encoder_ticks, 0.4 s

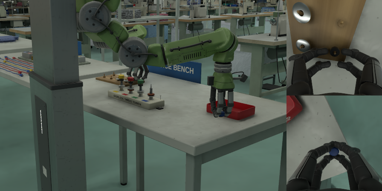R joints 30 -40 74 69 133 129 -149, 362 -357 886, 0 -1 -100, -30 -95 1, 0, tips 19 -3 146, 18 3 147, -18 3 146, -18 -3 147. L joints 32 8 38 49 39 -116 -149, 485 451 832, 0 0 -100, 91 41 0, 28, tips 18 23 131, 18 -22 131, -18 -16 130, -18 16 130. Torso joints 767. Base. Camera -567 -1415 1313, 49 84 -25, 86 -50 0
2384,1597,2887,2832,3566,3516,358,0,19,-3,146,18,3,147,-18,3,146,-18,-3,147,2414,2139,2476,2609,2492,723,353,28,18,23,131,18,-22,131,-18,-16,130,-18,16,130,767,0,0,2048

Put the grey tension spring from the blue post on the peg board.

2385,1597,2887,2832,3566,3516,358,0,18,-1,145,18,0,145,-18,0,145,-18,0,145,2414,2130,2500,2614,2508,693,369,28,18,22,131,18,-21,131,-18,-21,130,-18,21,130,767,0,0,2048
